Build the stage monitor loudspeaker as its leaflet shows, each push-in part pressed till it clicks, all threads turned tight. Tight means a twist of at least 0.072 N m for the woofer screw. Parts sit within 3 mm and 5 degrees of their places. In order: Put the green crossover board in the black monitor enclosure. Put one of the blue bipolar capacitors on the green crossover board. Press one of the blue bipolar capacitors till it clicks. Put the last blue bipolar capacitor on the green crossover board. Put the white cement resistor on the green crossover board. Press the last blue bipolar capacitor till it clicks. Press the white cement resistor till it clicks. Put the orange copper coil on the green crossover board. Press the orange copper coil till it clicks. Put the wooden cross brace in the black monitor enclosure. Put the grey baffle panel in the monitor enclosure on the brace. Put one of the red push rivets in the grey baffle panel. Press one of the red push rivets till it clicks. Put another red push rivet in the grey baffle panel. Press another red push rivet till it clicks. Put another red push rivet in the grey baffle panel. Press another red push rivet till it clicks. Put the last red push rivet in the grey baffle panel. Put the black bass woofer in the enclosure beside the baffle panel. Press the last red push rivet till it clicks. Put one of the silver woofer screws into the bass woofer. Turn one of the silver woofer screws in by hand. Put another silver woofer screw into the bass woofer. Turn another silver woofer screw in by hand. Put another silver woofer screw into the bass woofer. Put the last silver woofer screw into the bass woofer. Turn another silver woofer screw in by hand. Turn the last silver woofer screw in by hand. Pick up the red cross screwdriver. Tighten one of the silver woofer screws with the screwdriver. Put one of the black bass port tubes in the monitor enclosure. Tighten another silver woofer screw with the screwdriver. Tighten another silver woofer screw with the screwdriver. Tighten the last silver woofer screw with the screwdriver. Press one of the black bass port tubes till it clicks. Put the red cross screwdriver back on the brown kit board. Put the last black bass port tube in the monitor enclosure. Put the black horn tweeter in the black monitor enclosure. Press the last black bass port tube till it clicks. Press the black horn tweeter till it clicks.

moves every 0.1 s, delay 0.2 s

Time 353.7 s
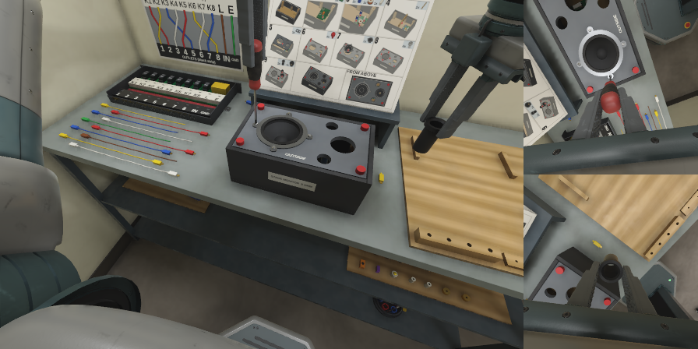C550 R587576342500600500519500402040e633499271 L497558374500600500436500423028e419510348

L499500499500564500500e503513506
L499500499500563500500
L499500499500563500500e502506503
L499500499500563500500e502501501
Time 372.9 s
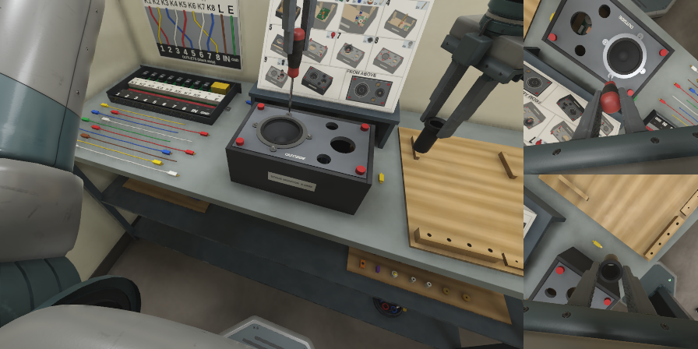C550 R587576342500600500519500402040e633499271 L520557385500600500415500447028e443507350

L500499499500433500500e506488494
L500498499500432500500
L500499499500432500500e506488494
L500499499500433500500
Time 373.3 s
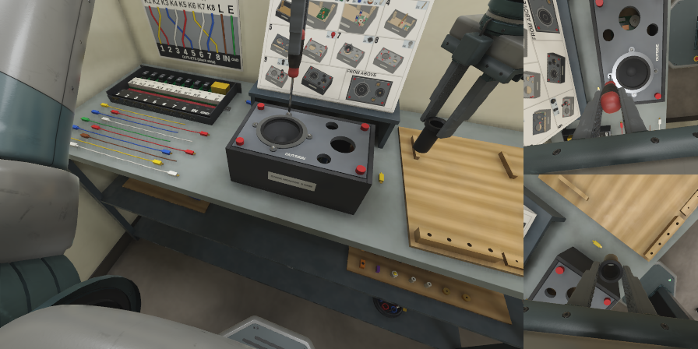C550 R587576342500600500519500402040e633499271 L520557385500600500481500402028e444502348

L499499500500435500500
L499499500500436500500
L499498500500436500500
L500499499500435500500e508489493
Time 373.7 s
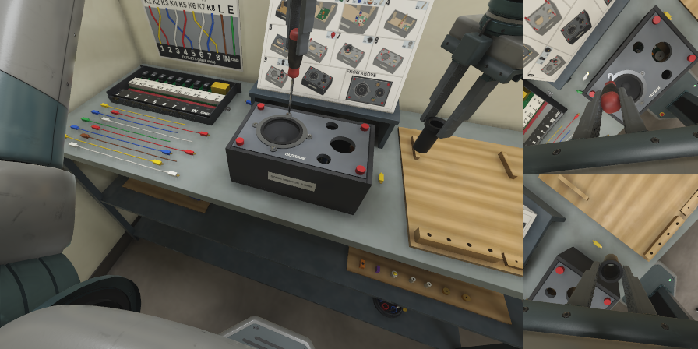C550 R587576342500600500519500402040e633499271 L520557385500600500559500419028e445498345

L500498499500433500500
L499498499500432500500e509485490
L498498500500432500500
L498499500500433500500e509485489
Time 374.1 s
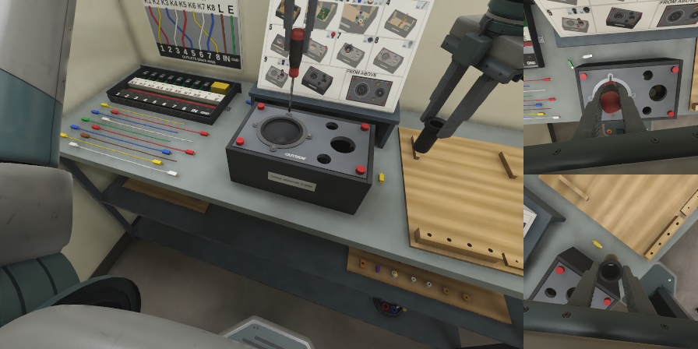C550 R587576342500600500519500402040e633499271 L520557385500600500599500485028e446494343

L499499499500433500500
L499499499500434500500
L499500499501451500500
L499503499501473500500
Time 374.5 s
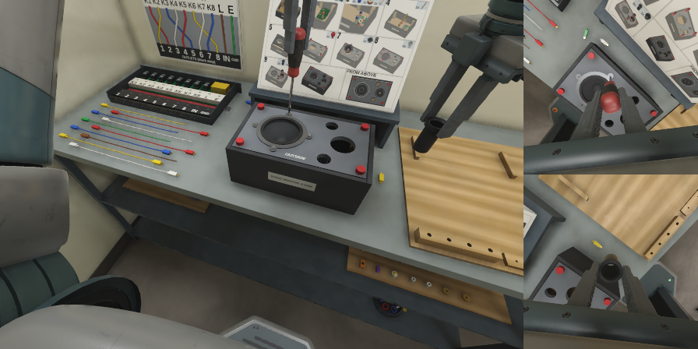C550 R587576342500600500519500402040e633499271 L520557386500600499578501563028e448488339

L499504499e501505504
L499504499e499510507
L499503499
hold
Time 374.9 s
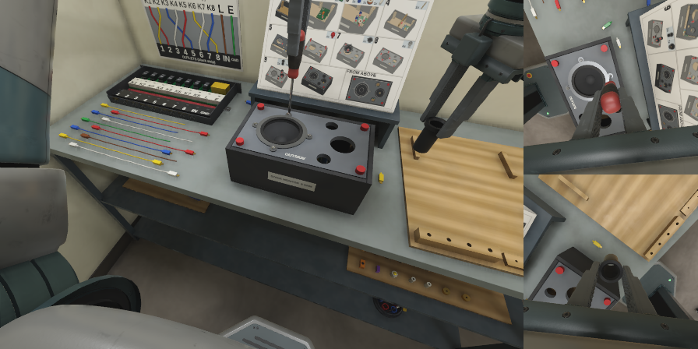C550 R587576342500600500520500402040e633499271 L520558386500600500544500590028e449486337

L499502499500500500500
hold
hold
L500502499500523500500e496518514
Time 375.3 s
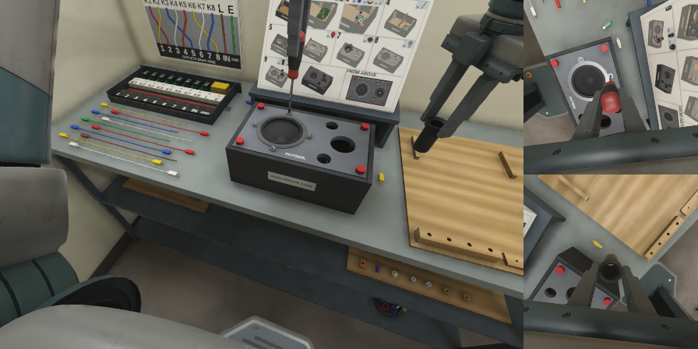C550 R587576342500600500519500402040e633499271 L520558386500600500544500590028e448487338

L500502499500546500500
L499501499499563500500
L499501500499567499500e496522515
L499501499499569499500
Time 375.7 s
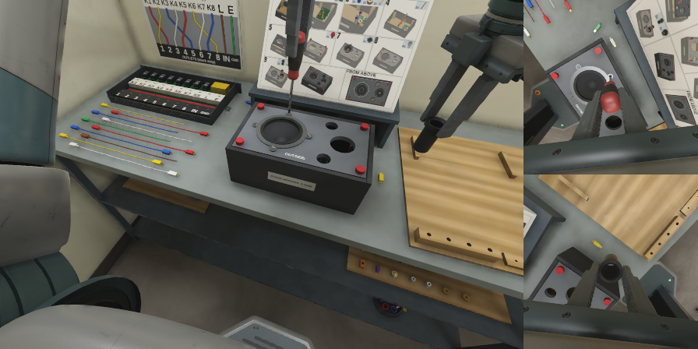C550 R587576343500600500520500402040e633499271 L520558386499600501570500571028e447491341

L499501498500569500500e499517511
L500501498500567500500e501512508
L500501498500564500500
L499501498500565500500e502513508
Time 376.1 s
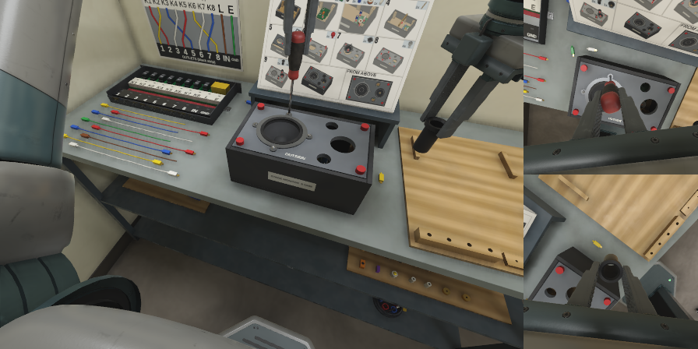C550 R587576342500600500519500402040e633499271 L520558385500600500600500497028e445497345

L499500498500566500500
L499500499499568500500e501516508
L499500499499568500500
L498500499500569500500e501515508
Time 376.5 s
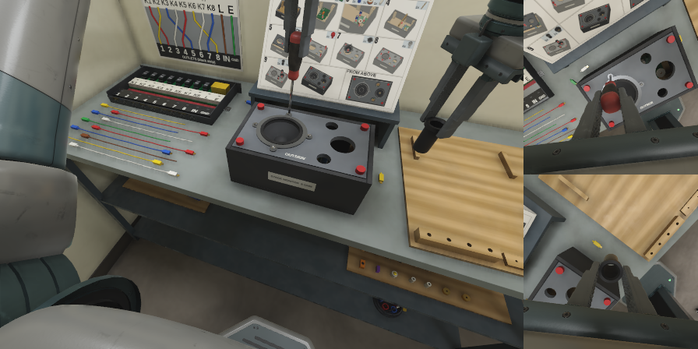C550 R587576342500600500519500402040e633499271 L520558385500600501569501427028e444501347

L498500498500568500500
L498500498500568500500e501514507
L498500499500568500500
L498500499500568500500e503513506
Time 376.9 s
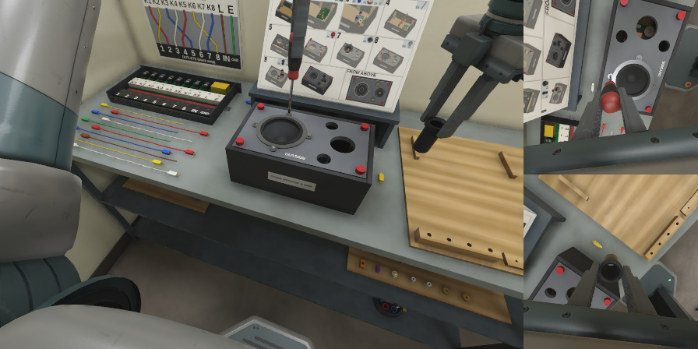C550 R587576342500600500519500402040e633499271 L520558385500600500492500400028e443506350

L498500499500568500500
L499500499500568500500e503512505
L499500499500568500500
L499500499500568500500e504511505
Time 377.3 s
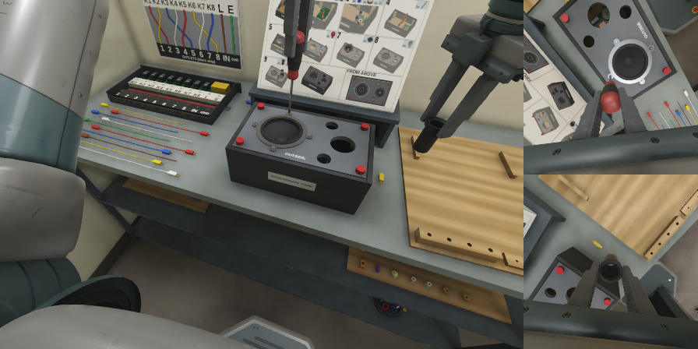C550 R587576342500600500519500402040e633499271 L520558385500600500421500438028e443510352

L499500499500568500500
L499500500500569500500e504511504
L499500500500568500500
L499500500500551500500
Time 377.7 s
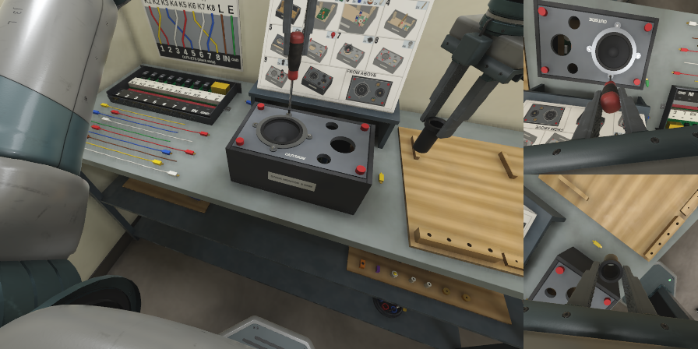C550 R587576342500600500519500402040e633499271 L520558385500600500401500515028e444513353

L499500499500529500500
hold
hold
hold
